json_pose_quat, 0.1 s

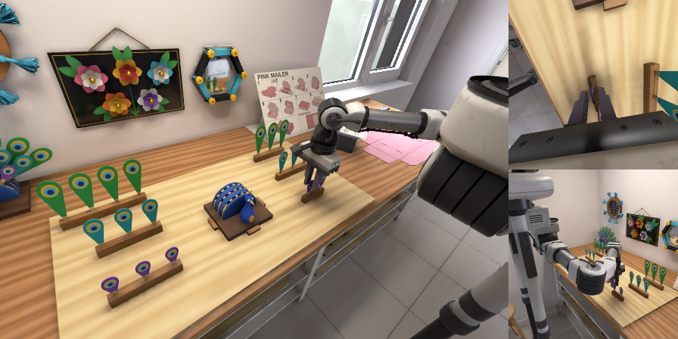R 549 -131 85, 0 0 -100, 100 0 0, 20. Base. Camera 235 367 527, 61 -52 -59, -60 -80 8
{"arm": {"position": [0.549, -0.131, 0.085], "rotation": [0.002, 0.708, 0.706, 0.001], "gripper": 0.020}, "base": [0.000, 0.000, 0.000]}

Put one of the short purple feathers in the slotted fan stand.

{"arm": {"position": [0.549, -0.131, 0.086], "rotation": [0.002, 0.711, 0.703, 0.001], "gripper": 0.000}}
